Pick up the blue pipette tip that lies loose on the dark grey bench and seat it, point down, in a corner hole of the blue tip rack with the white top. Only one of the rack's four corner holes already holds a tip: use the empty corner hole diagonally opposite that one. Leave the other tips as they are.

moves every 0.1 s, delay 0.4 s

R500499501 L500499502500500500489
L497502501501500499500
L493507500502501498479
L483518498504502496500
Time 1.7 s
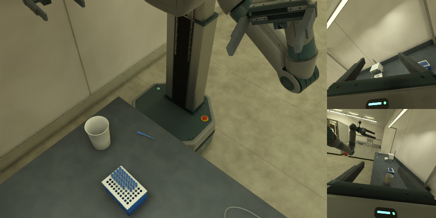C550 R419627462568507427428495431128e368666584 L551592367454511412422543546128e615662426

L472531496507504493489
L459544496510505490500
L450553497512507487488
L444559500513508485500
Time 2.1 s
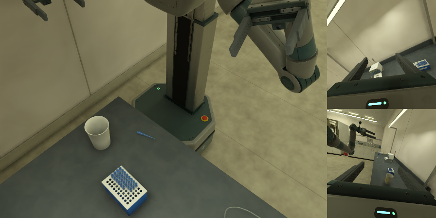C550 R419627462568507427428495431128e368666584 L549593367454513412423543547105e615662426

L442562503513509484489
L446559506513509485500
L452553508512508486500e508453483
L457546509510508486489e505446480
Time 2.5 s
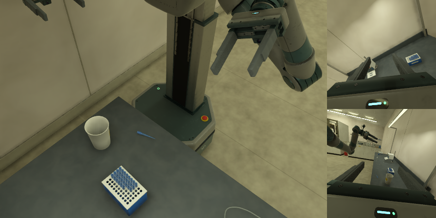C550 R419627462568507427427495431128e368666583 L536608365451528417431546556082e616660425

L463540510509507487500
L469536510508506489500
L475532509507505490500e480489480
L476530509507505490500e464517477
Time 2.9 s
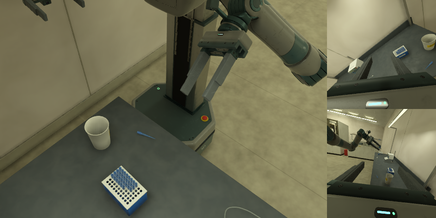C550 R419627462568507427427495431128e367666584 L516629367451549428447548569060e619644419

L471533511508507488489e451533474
L463543515510509484500e436537471
L456552520511511480491
L453559525512512475500
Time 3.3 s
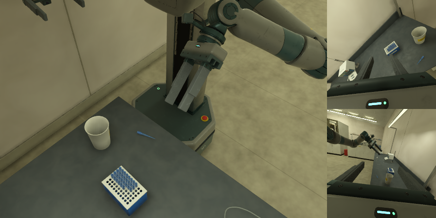C550 R419627462568507427427495431128e367666583 L507640369454560435456549575060e617634414

L454562528513514471500
L457563532515515467500
R501499502 L463560533515516465500e413509482
L471553532514516465500e426486481
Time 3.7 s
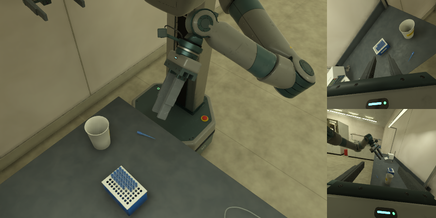C550 R419627462568507427427495431128e368666584 L495655374461575447473546585040e598646405

L480545529513515466500e438467480
L488537527513513466500e442456481
L495532525513512466500e442454485
L499524521511511470500e446461491
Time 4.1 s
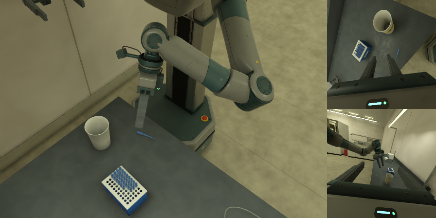C550 R418627462568507427427495431128e367666584 L480679385489594468509533594040e562652396

L502517516509509476500e457468495
L504510511506506483500e469478498
L504506507504503490500e481485499
Le491490499
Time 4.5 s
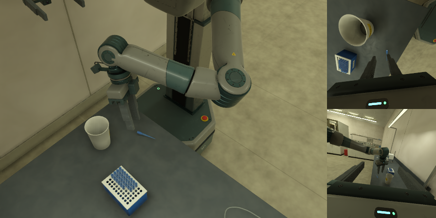C550 R419627462568507427427495431128e367666584 L476690392520596480530514594040e548642391

hold
hold
L501499500500500500500
hold
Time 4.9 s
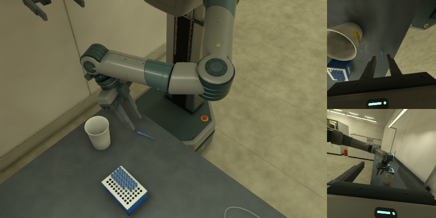C550 R419627462568507427428495431128e367666584 L477694396537592484538501593040e536633390

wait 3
L501499501
L501498502
hold
hold
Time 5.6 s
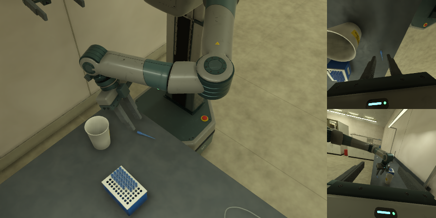C550 R419627462568507427427495431128e367666584 L477694396538591485538500593040e535631390

hold
L502500500
L502503500
L504508499e500499500
L505516498e502495499
L507523497500499500486e504492498
L507525498e503491498
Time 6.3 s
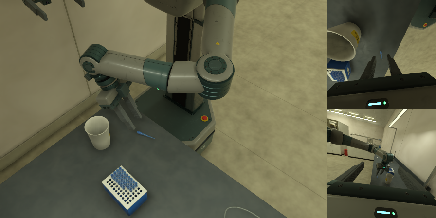C550 R419627462568507427428495431128e367666584 L477694396538591485538500593040e535631390

L507523499e502490498
L505515499e498492499
L503509500e499492499
Le498496500
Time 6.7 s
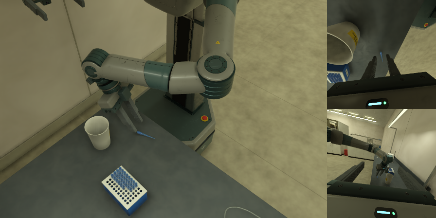C550 R419627462568507427428495431128e368666584 L479700395538591485537500593026e536629389

hold
hold
L501500500500500500492
hold
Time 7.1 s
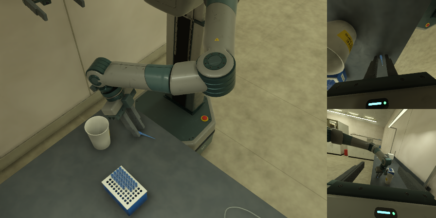C550 R419627462568507427428495431128e368666584 L480705395538591485537500593026e536626389

L501499500500500500482
L501499501
hold
hold
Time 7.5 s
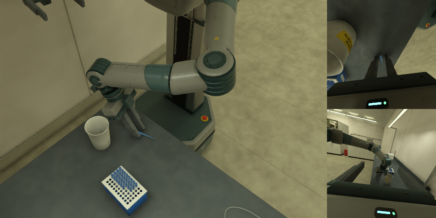C550 R419627462568507427428495431128e368666584 L480705395538591485537500593018e536626389

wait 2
L501492500e497490499
L501484499500500501500e500477497
L500468495499499504500e507471496
L501455490498497509500e519468496
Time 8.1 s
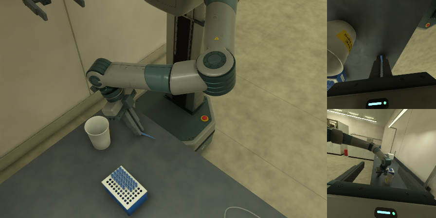C550 R419627462568507427428495431128e368666584 L480705395538591485537500593007e536626389

Re500501498 L501445481496493521500
L502441471494489532500
L503445460494485542500
L502449451495484546500
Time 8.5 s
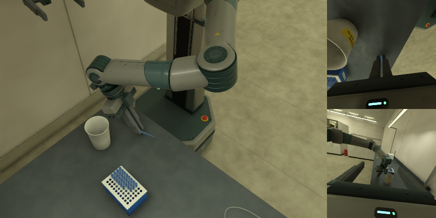C550 R418627462568507427428495431128e368666584 L480701394537592485537501593007e537621388

L501457444497483548500
L500463440499484549500
L499470436502485549500
L499476434503486550500
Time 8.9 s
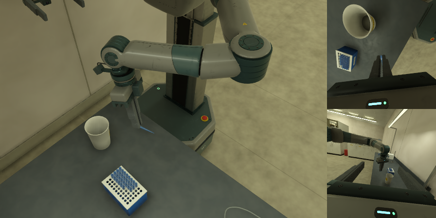C550 R418627462568507427428495431128e367666584 L480683386509598482524516596007e558612387

L499483435505488548500
L499489436506489545500
L499496435505491538500
L498504433504493530500
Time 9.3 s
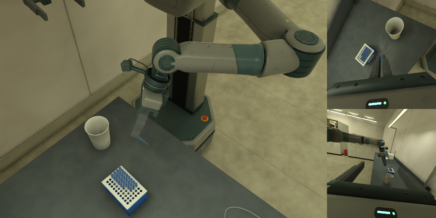C550 R419627462568507427427495431128e367666584 L479670367460589478494521598007e590614395

L496512439502495519500
L495517451501496510500
L495517468500498504500
L496513483
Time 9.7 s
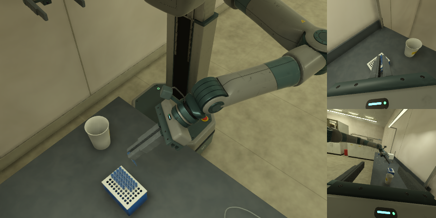C550 R419627462568507427428495431128e367666584 L479666343421557477474504597007e604622402

L498509493
L499506499
hold
L499502501
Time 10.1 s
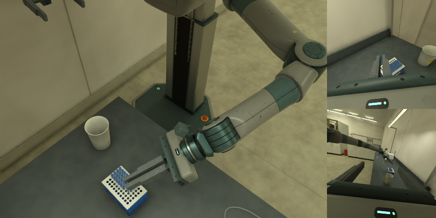C550 R419627462568507427428495431128e367666584 L477671327416547475471499596007e598628400

hold
hold
L500499502
hold
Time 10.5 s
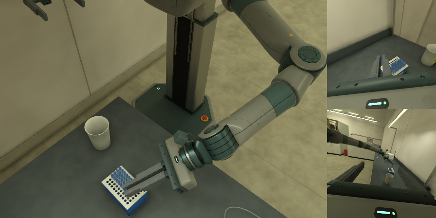C550 R419627462568507427428495431128e367666584 L477673326416547475471499596007e597629400

hold
hold
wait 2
L500498502
hold
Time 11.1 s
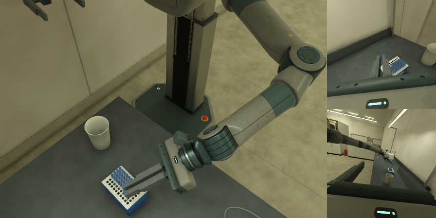C550 R419627462568507427428495431128e367666584 L477673326416547475471499596007e596630400

hold
L499501501500500501500
L499503501499500502500
L499505501
L500506501
L500509501
L500512501
L500517501
L500520501
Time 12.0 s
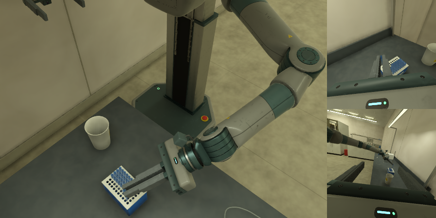C550 R419627462568507427428495431128e367666584 L476674326415546475471499596007e596631400

L500521501
L500521502
L500518502
L501514501
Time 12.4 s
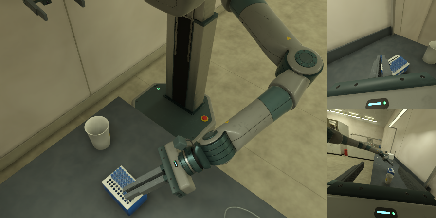C550 R419627462568507427428495431128e367666584 L476679326415546474471499596007e596633400

L500508501
L500505501
hold
hold
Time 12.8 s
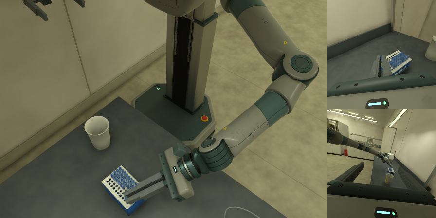C550 R419627462568507427428495431128e367666584 L476686326415546474471499596007e595637400

hold
L500499502500500500514
L500499502500500500508
hold
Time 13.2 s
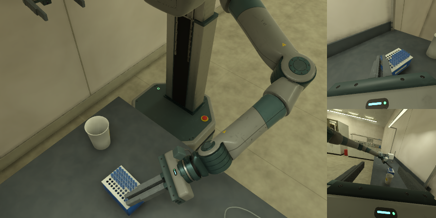C550 R419627462568507427428495431128e367666584 L476689325415546474471499596007e594639400

hold
L501497501
L503493502
L507487503
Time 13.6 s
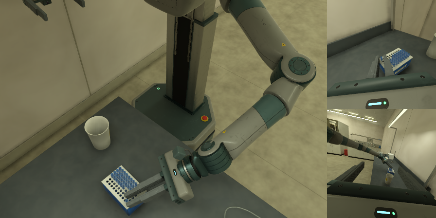C550 R419627462568507427428495431128e367666584 L476689326415546474471499596015e594639401

L515476506
L523465508500500500540e523474506
L531458510500500500540e529470509
L533457512500500500540
L527466510500500500515
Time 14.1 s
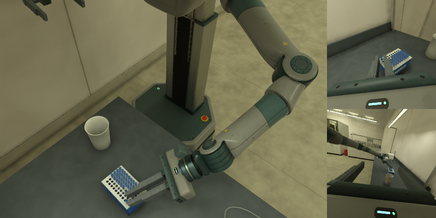C550 R419627462568507427428495431128e367666584 L478687326415546474471499596015e595638401

L518477507
L509489504
hold
hold
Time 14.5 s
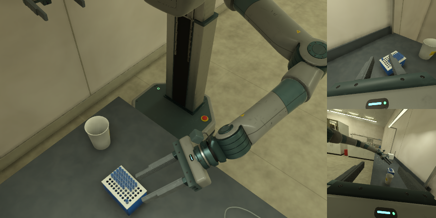C550 R419627462568507427428495431128e367666584 L487674329415546474470499595060e604628404

R500499502 L500498502
hold
hold
hold
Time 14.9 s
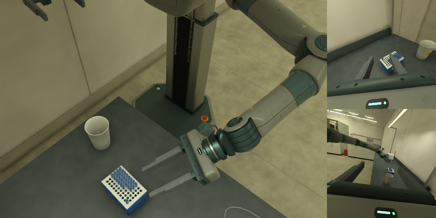C550 R419627462568507427428495431128e367666584 L491670330415546474470499595060e609625406

hold
hold
hold
hold
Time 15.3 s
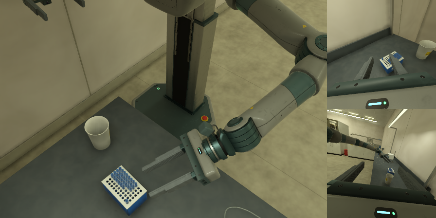C550 R419627462568507427428495431128e367666584 L491670330415546474470499595060e609625406

hold
hold
hold
hold
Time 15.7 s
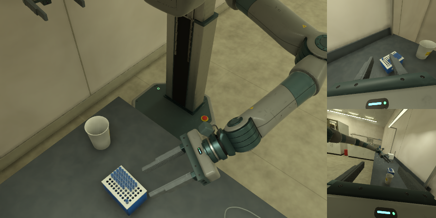C550 R419627462568507427428495431128e367666584 L491670330415546474470499595060e609625406

done
